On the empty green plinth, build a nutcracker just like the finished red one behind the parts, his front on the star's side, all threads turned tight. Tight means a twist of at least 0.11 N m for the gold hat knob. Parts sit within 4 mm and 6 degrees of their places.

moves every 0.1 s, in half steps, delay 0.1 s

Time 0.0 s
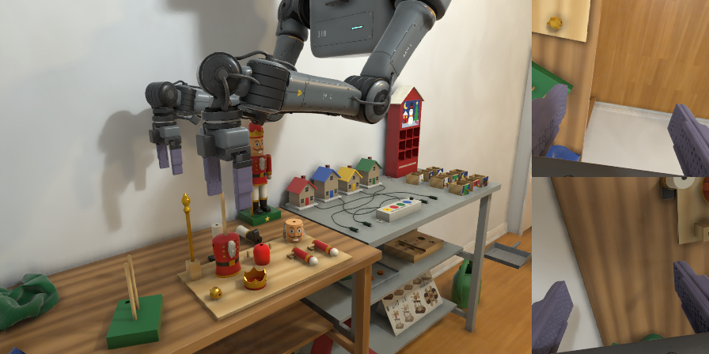C515 R427563507500600500558500418094e500523554 L480553405500600500558500418094e553514454

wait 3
Le493496500
R512498499 L508500504500500500460
R532496496500500503500 L524500515500500503460
R559494498499498506500 L546502528495500506460
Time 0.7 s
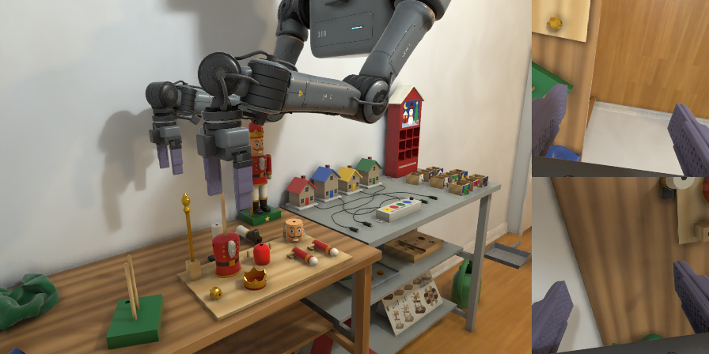C515 R427562507500600500558500418094e501524554 L480552405500600500558500418094e552514454

R582490506497498510500 L562502538491500512500
R589486518495498514500e591528537 L570500542489500518500
R583484540495496516500e593524550 L577500545487500522462
R564482562495496516500e588518559 L578500546486500521500
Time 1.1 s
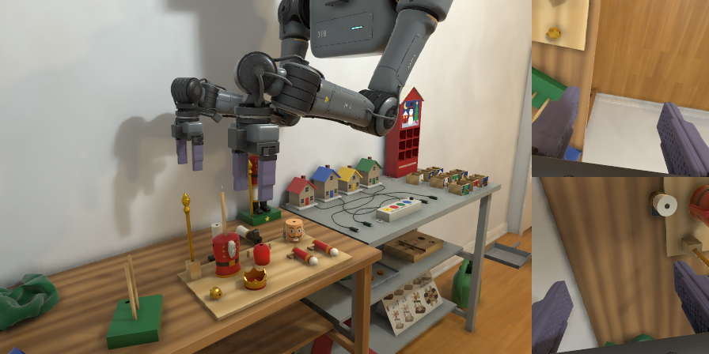C515 R443560509492600498559503419094e516529560 L492552413490599494558501418065e564524468

R538484579495498516500e578512556 L576500548486500521500
R509486591495498516500e566504548 L574498544487500522500
R487488592495496516500 L573498543487500522500
R474490582495496514500 L566498540487500520500
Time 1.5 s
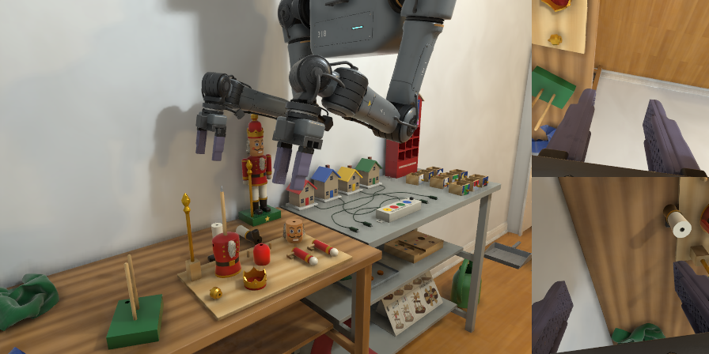C515 R452556525479598493560507420094e534532572 L509552423474595483558502418042e584531487

R473494561 L558498534489500516500
R479496536500500503500 L548498527491500512500
R489498516 L537500522496500508500
L526500518498500504500
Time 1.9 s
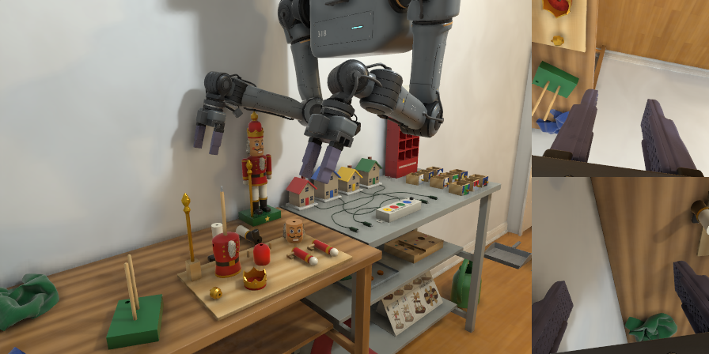C515 R447555539473596490561509421094e539531572 L522552431462589475558502418042e606530497

L512500509
hold
hold
hold
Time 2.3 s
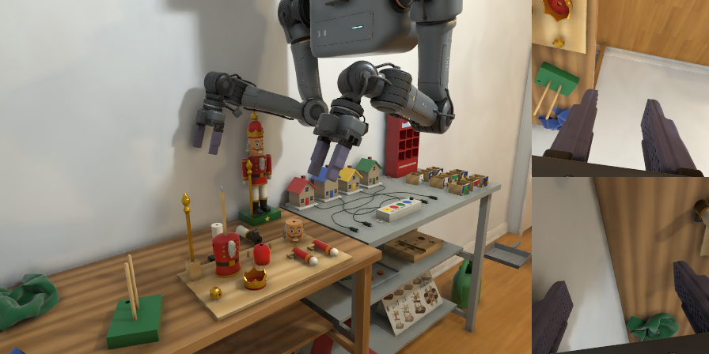C515 R447555539473596491561509421094e539531572 L526552433461588474558502418042e612529499

B500502499
B499511495
B497523488
B496536482
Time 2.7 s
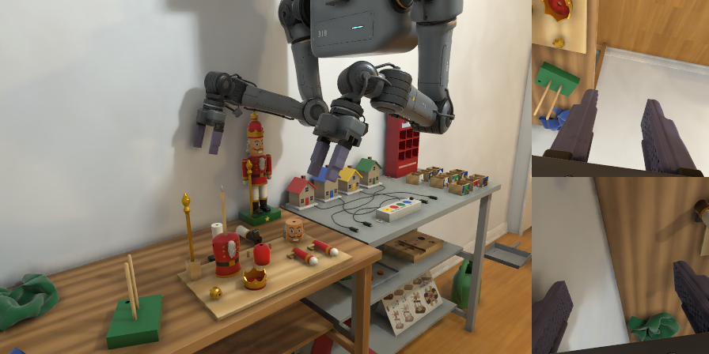C515 R448555539473596491560510421094e541531571 L526552432460588475557502418042e613529498

B495546477
B494554472
B494560469
B494562469
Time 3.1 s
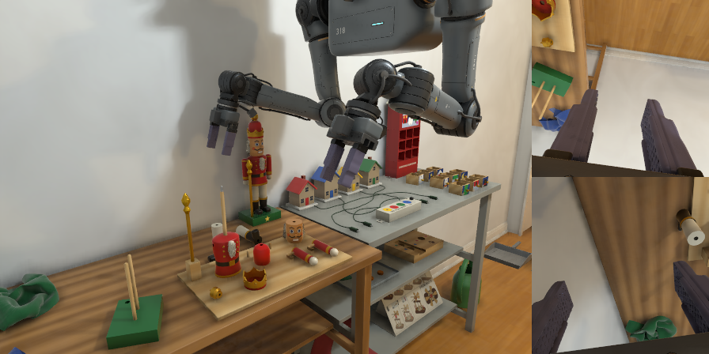C515 R461555533473596493555509417094e556531559 L532552421459588477551502414042e623529480

B494562469
B494559470
B495553473
B496545477
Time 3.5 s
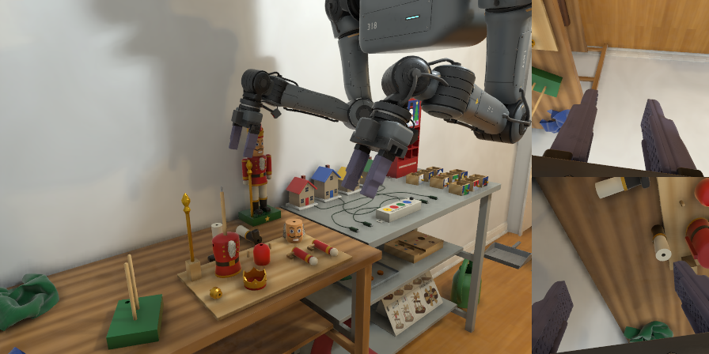C515 R479555522472596495547509412094e575531539 L539552404457588481543502410042e634529455

B497534482
B497522488
B498510495
B500502496
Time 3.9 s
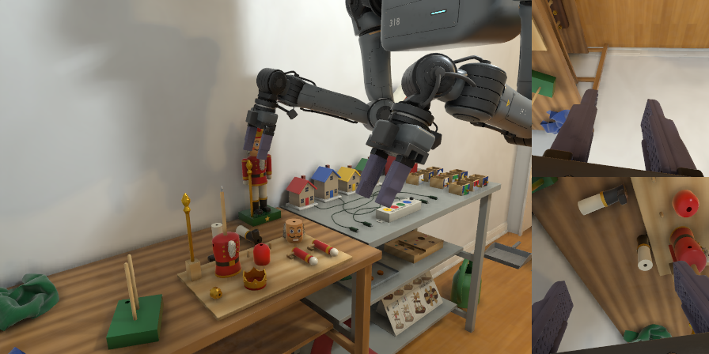C515 R489555515472596497542509410094e586531527 L542552394456588484538502407042e640529440

B501499491
B500499483
R500500500 B499500475
B500500468
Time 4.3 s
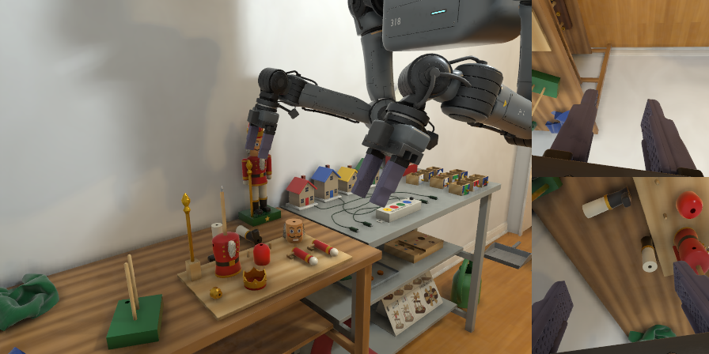C515 R489555519472596498539509408094e587531528 L539552396455588485535502406042e639529438

B500501461
B500501454
B499500447
B500500442
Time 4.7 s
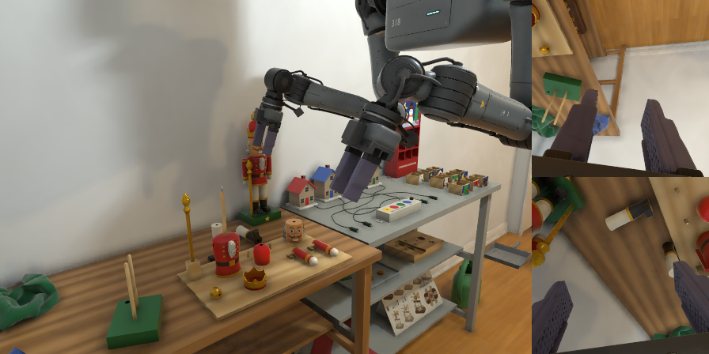C515 R495555532472596501528509404094e593531530 L529552404454588490524502403042e634529435

B500500437
B500500432
B499500427
B499500424
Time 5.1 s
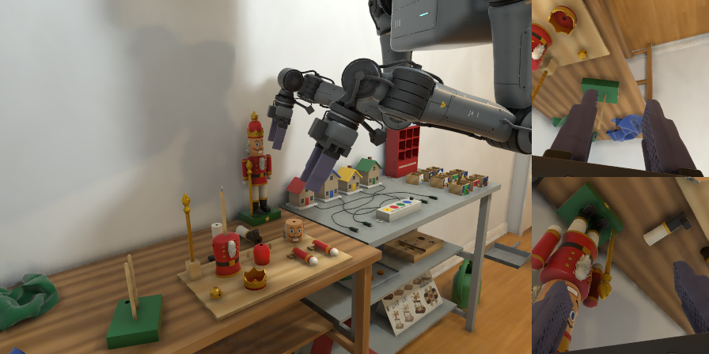C515 R506555554472596506509509401094e602531532 L516552421453588499505502400042e624529431

B500500422
B500500420
B500500418
B499500417
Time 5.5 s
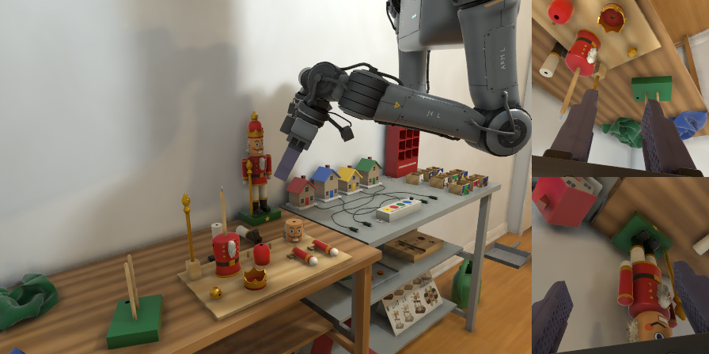C515 R526555576475596513486509401094e614531533 L504552446454588510481502402042e611529430

B499500417
B500500419
B500500421
B500500423
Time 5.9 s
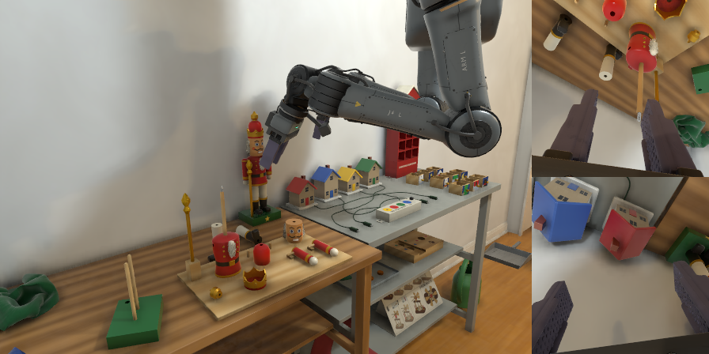C515 R552555595479596519461509408094e626531530 L498552474459588522457502410042e598529431

B500500426
B499500430
B499500434
B500500439
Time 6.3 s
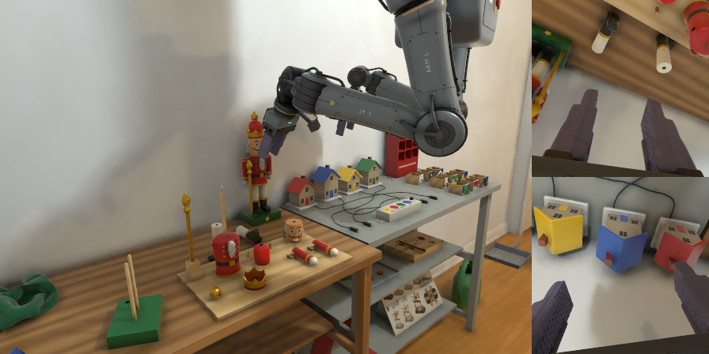C515 R579555605483596523441509419094e636531525 L498552499464588530438502422042e586529435

B500500444
B500500450
B500500457
B500500464
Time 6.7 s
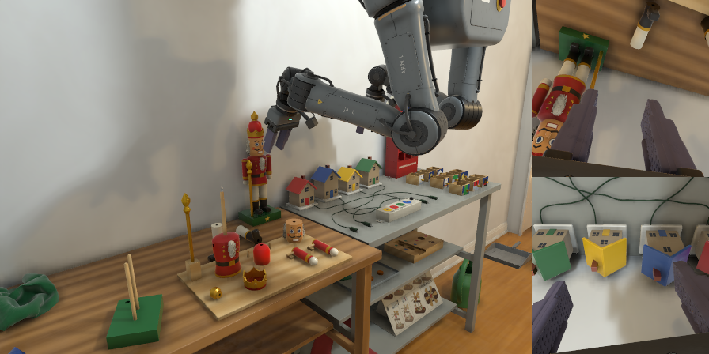C515 R600555609488596526428509431094e643531520 L503552519470588536425502434042e578529440

B500500471
B500500478
B500500486
hold
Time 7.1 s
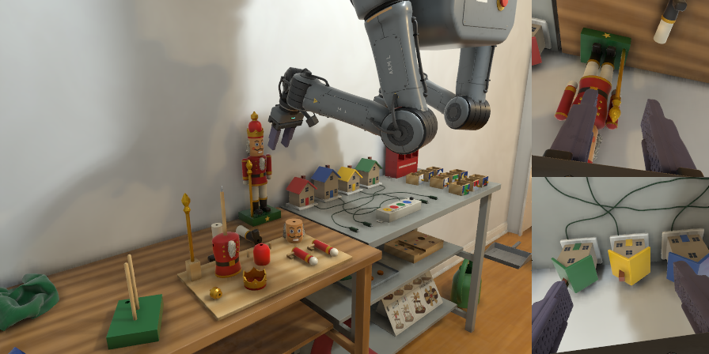C515 R612555609490596527422509438094e646531517 L507552528474588539419502441042e574529443

hold
hold
hold
L501502479502500503500
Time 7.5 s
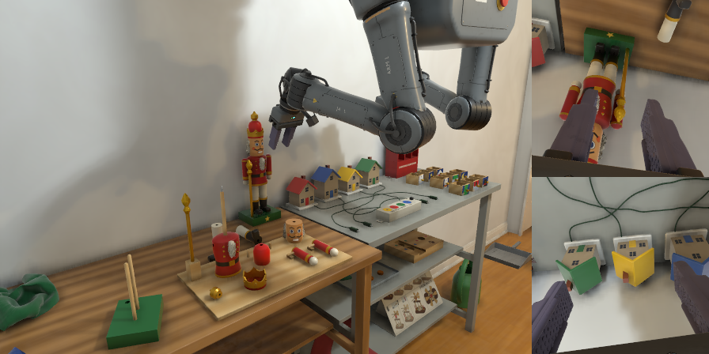C515 R613555609491596527422509439094e647531517 L507552529474588539419502442042e574529444

L502504456505502506500
L499504448507502510500
L496504455510502513500e441462356
L495504456511504514500e423440342
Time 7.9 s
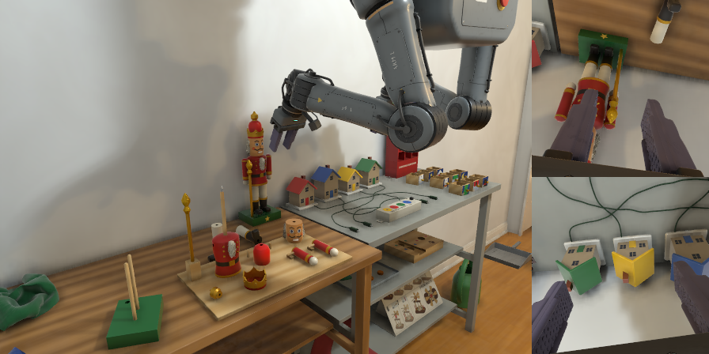C515 R613555609491596527422509439094e647531517 L508552522471586542418500443042e574527431

L498506454514504515500e453426365
L488506438517506520500e507414387
L478508421519506525500e543406402
L470510410521506527500
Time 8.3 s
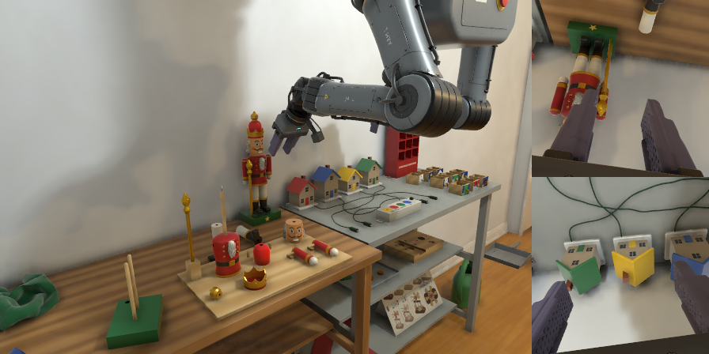C515 R613555609491596527422509439094e647531517 L506554511463577552416496445042e565512401

L464510409521508527500
L460510410518508524500
L455514414516508521500e512444466
L448516419514508515500e523476490
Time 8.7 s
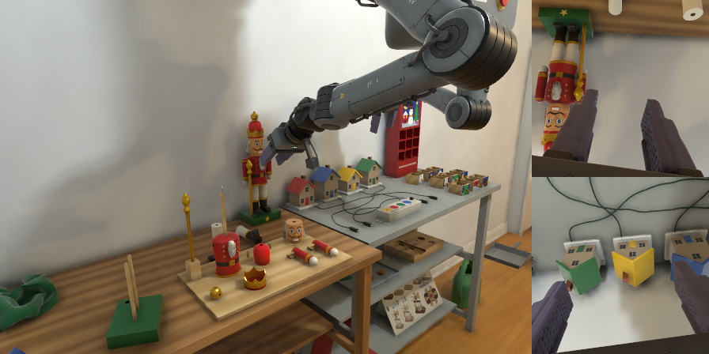C515 R613555609491596527422509439094e647531517 L499556491452561564415487449042e572491385

L444518422510508510500e530504510
L440520428508508507500e517524520
L435524431504508502500e496536521
L430526435500508497500e474544522
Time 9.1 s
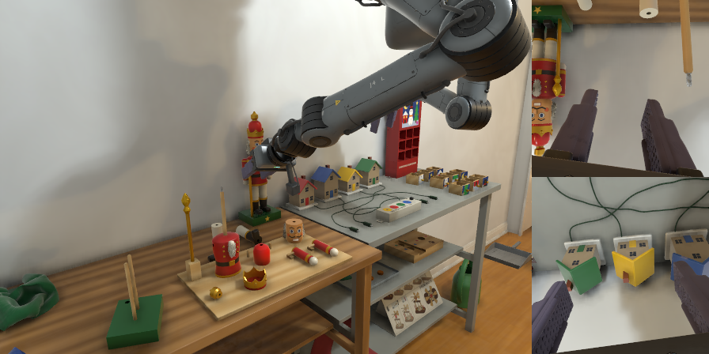C515 R613555609491596527422509439094e647531517 L486560474452551571413483453042e576491386

L424528440498508494500e450542517
L421530449497508490500e418524502
L417532457495506486500
L416536468492506483500
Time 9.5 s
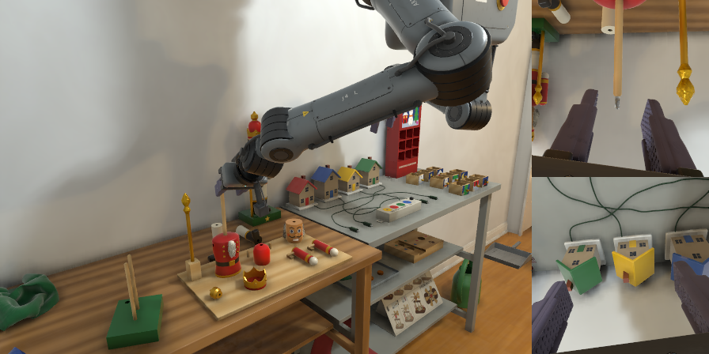C515 R613555609491596527422509439094e647531517 L470566460459553574410487459042e565498389

L422540484491506482500
L433540498492506483500
L448536507492506486500
L464532515494504489500
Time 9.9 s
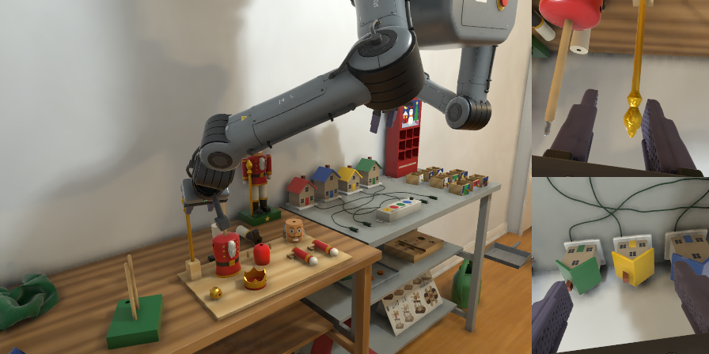C515 R613555609491596527422509439094e647531517 L453575456470561573407497464042e541499390

L478524517
L493514510
hold
hold
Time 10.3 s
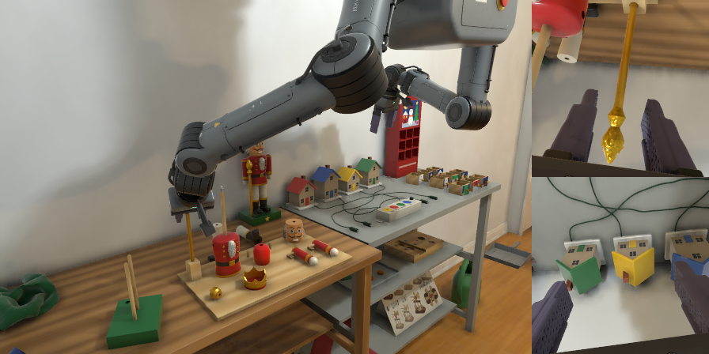C515 R613555609491596527422509439094e647531517 L448580459474564572406501466042e531500393

L497508510
L493518520
L489526531
L487530535497498500460
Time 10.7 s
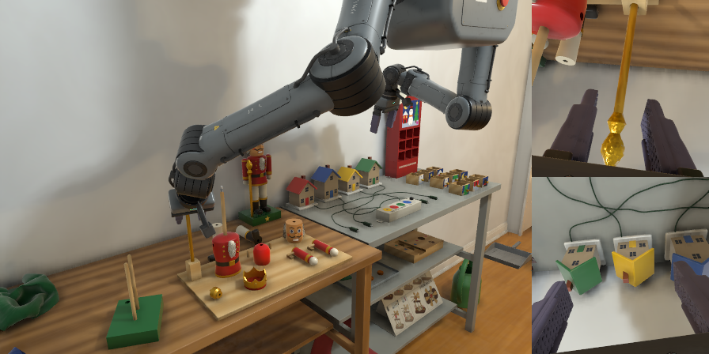C515 R613555609491596527422509439094e647531517 L447582461474564572406500465042e530501395

L489524528497498500460
L493516518500500500460
L496508508
L500502503500500500472
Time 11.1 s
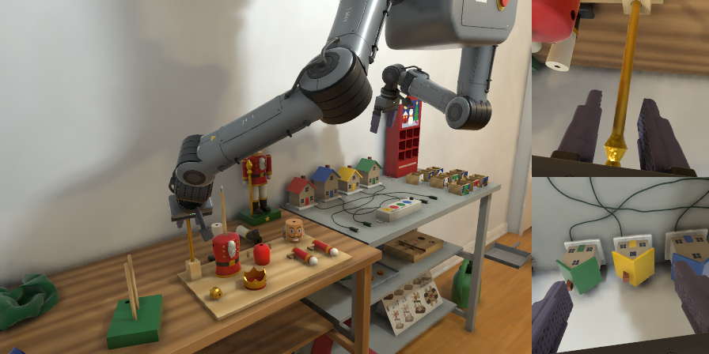C515 R613555609491596527422509439094e647531517 L445587467473565571406500465028e526505400

hold
hold
hold
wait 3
L500478500
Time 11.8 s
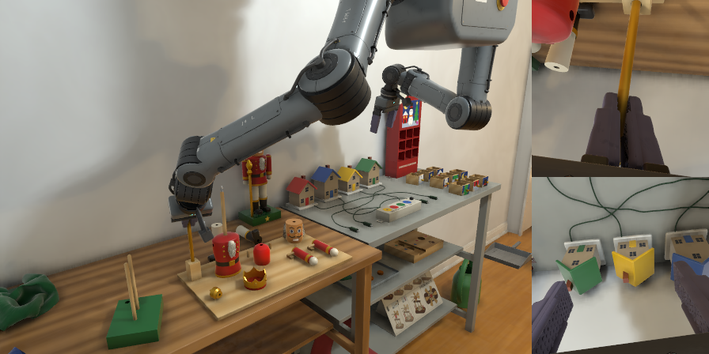C515 R613555609491596527422509439094e647531517 L445587467473565571406500465009e526505400

L500454500
L499430498
L498414497500498500500
L481412482500488500500
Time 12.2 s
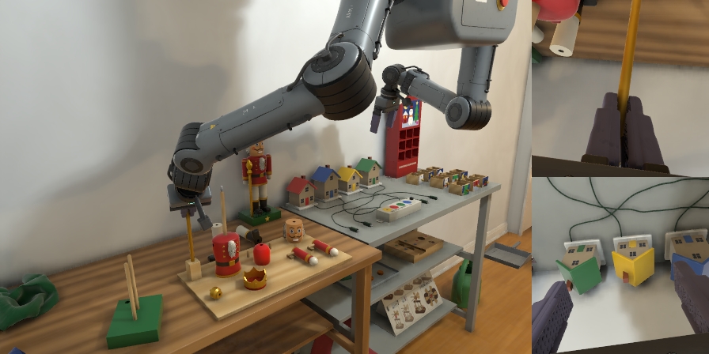C515 R613555609491596527422509439094e647531517 L445578467473565571406500465009e528502396

L461422465500478500500
L442452446503472500500
L428482432501468502500
L422506426500464500500
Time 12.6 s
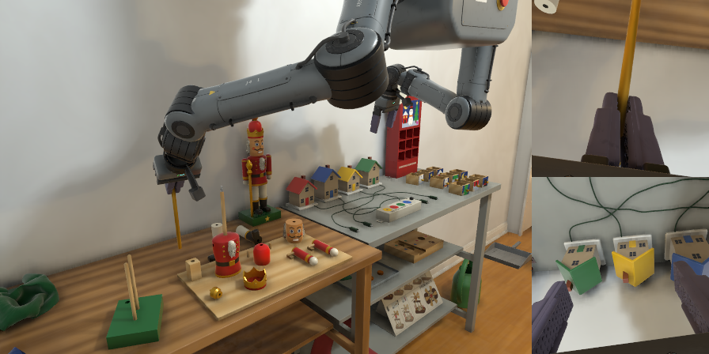C515 R613555609491596527422509439094e647531517 L437562460463565567413500452009e531498392

L422520426500464500500
L426534428500466500500
L432544434498466501500
L446550448498470501500
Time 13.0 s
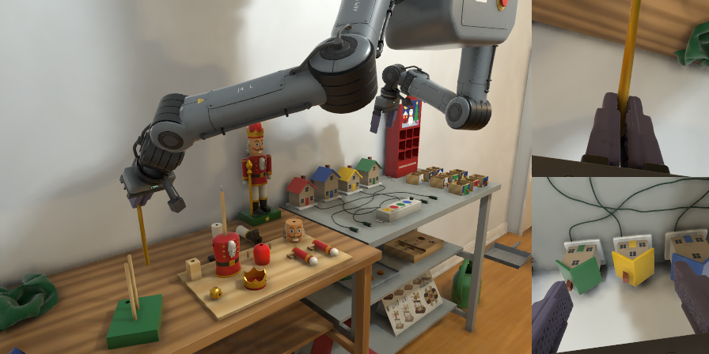C515 R613555609491596527422509439094e647531517 L420566444448565555428501431009e528500395

L461556462498474501500
L479552479498482501500
L493542490500490500500
L498524497
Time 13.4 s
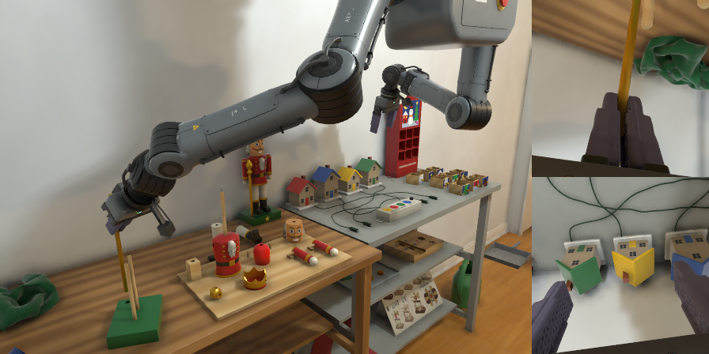C515 R613555609491596527422509439094e647531517 L411577435438565544442500418009e525505401

L500510500500498500500
hold
L500500500
L500500500
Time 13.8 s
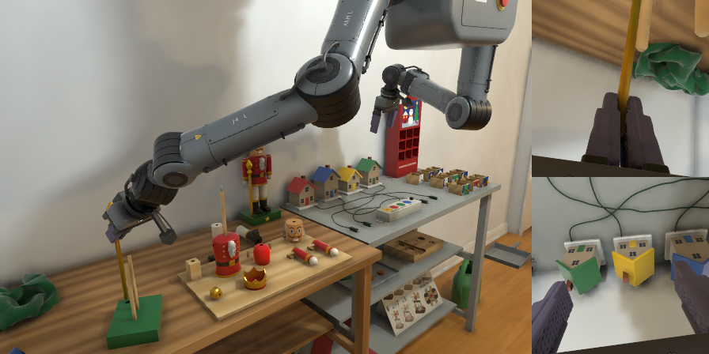C515 R613555609491596527422509439094e647531517 L411580435437565543444500417009e524506403

L500506500
L500514500
L500518500
L500518500
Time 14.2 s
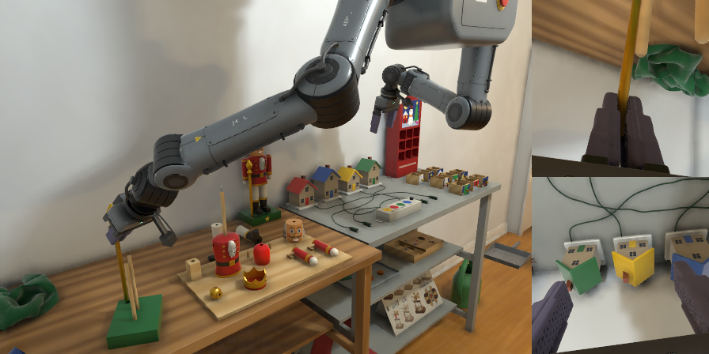C515 R613555609491596527422509439094e647531517 L411582435437565543444500417009e524506403

hold
hold
L500500500
hold
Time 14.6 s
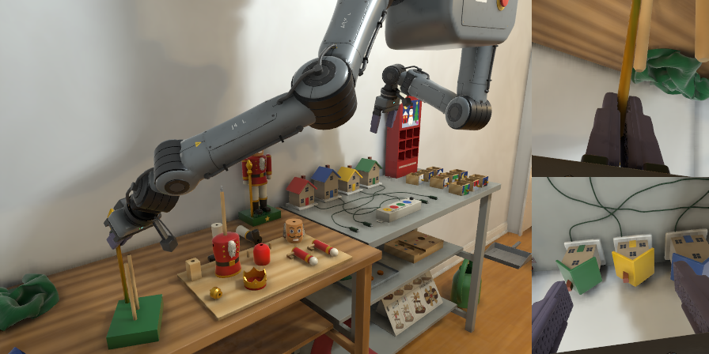C515 R613555609491596527422509439094e647531517 L411584435437565543444500417009e523507404

hold
hold
L497510500
L496520498500500497500
L494522499
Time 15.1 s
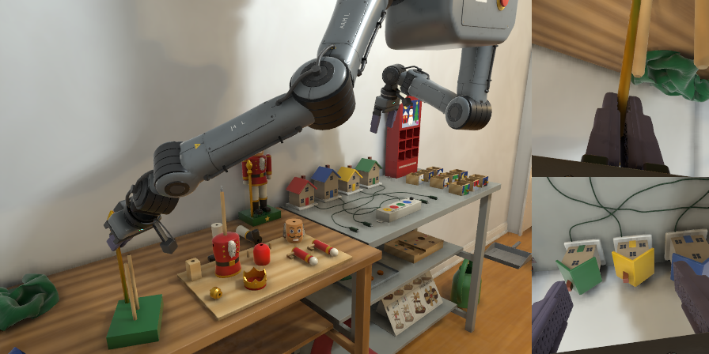C515 R613555609491596527422509439094e647531517 L411586434437565543444500417009e523507405

L496518501500500497521
hold
L500502500
hold
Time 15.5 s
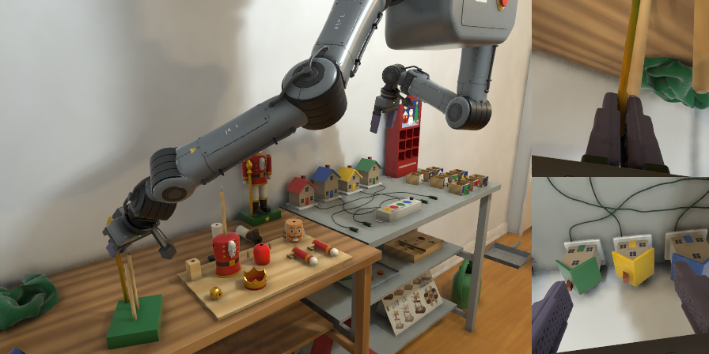C515 R613555609491596527422509439094e647531517 L410589434438566543444502417015e520507407

L500502500
hold
hold
hold
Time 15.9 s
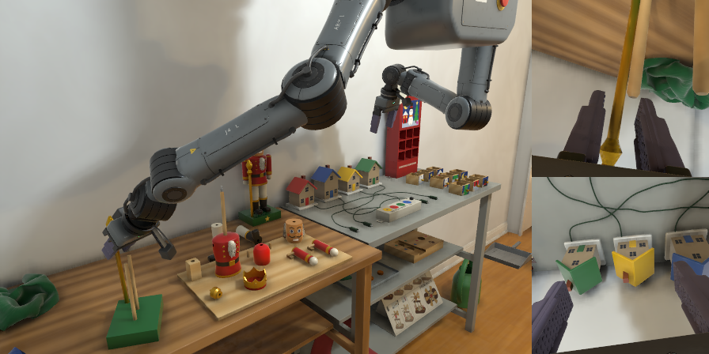C515 R613555609491596527422509439094e647531517 L410589434438566543444502417030e519507407

L513486490
L530470480
L545454471
L557446476500500497528
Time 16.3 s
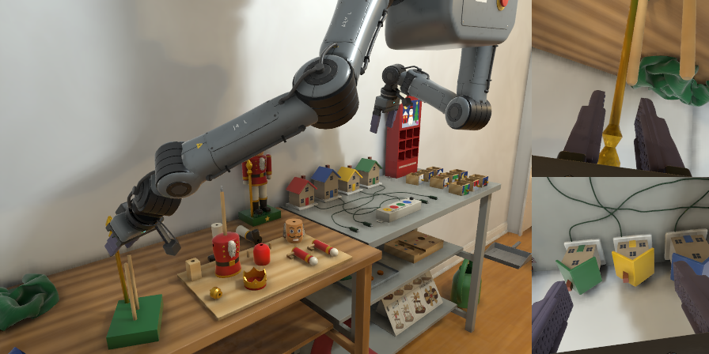C515 R613555609491596527422509439094e647531517 L414585432438566543444502417030e524507404

L563452510494494489500
L563466547487490480500
L557480575485488476500
L550492583485486476500
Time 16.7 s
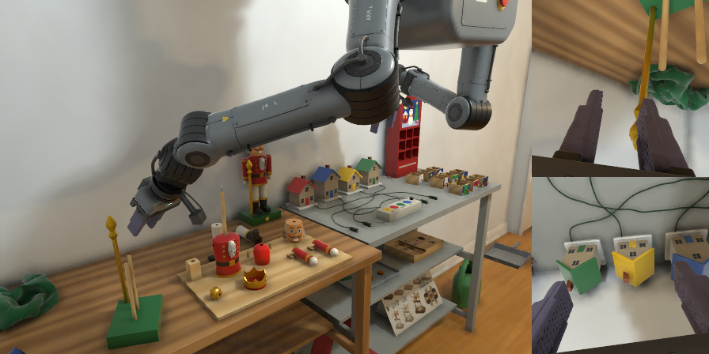C515 R613555609491596527422509439094e647531517 L428575436443575535449502414041e538505395

L548502589486486475500
L547506592488488474500
L546510591488488474500
L545512589488486474500
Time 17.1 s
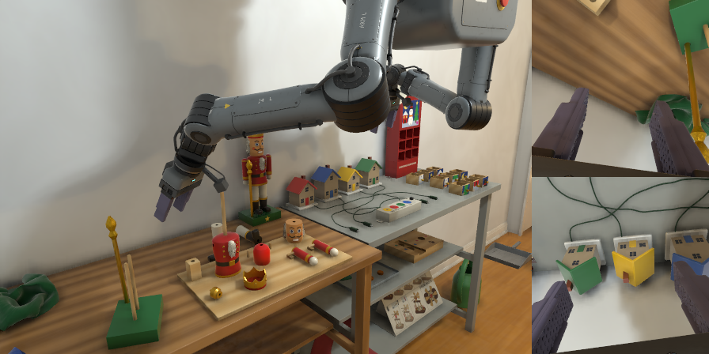C515 R613555609491596527422509439094e647531517 L439576456456587522458501409058e535508400

L545516589488486471500
L545520589488488471500
L544526587489488473500
L545532589491486472500e443522596
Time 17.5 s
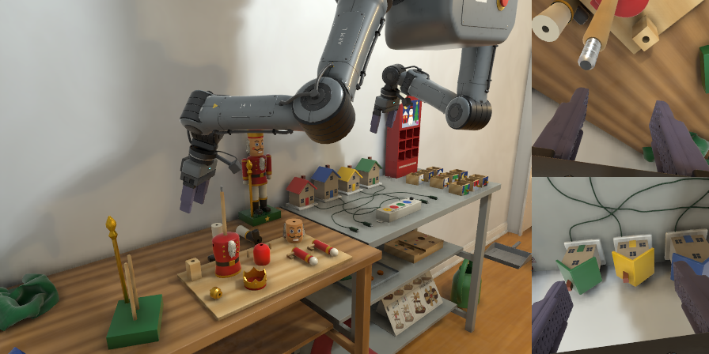C515 R613555609491596527422510439094e647531517 L448579475473596510468500405058e525515415

L541540584491486472500e432500582
L534548572492488473500e431484565
L529556551495490476500e448486554
L521556531495490481500e473498548
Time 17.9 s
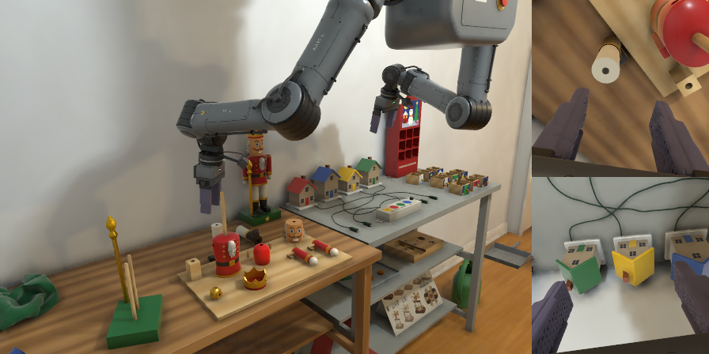C515 R613555609491596527422510439094e647531517 L457589492491600502477500403058e511516433

L512548516498494487500
L506538508500498493500
L501522502500498497500
hold
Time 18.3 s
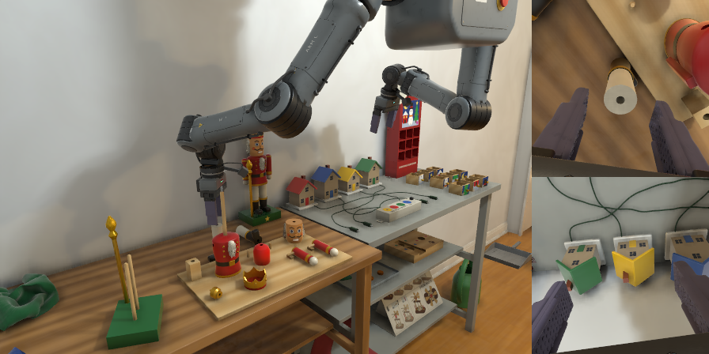C515 R613555609491596527422509439094e647531517 L459599495500600500481500402058e507516440

hold
hold
L500516500
L500534500
L502546499500502500500
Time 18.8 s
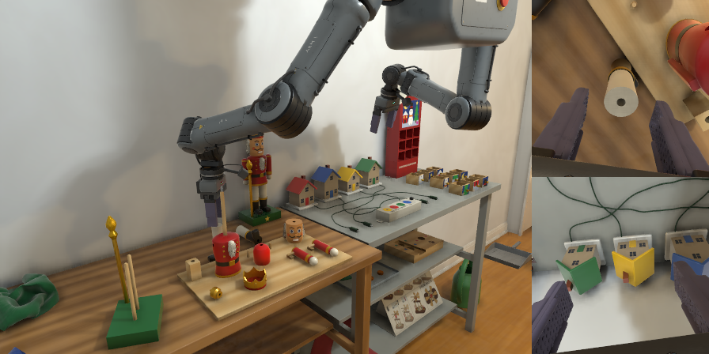C515 R613555609491596527422509439094e647531517 L459600495500600500482500402058e508517441

L499550498500502500460
L497542500500500500460
L499530498501500502460
L500514500
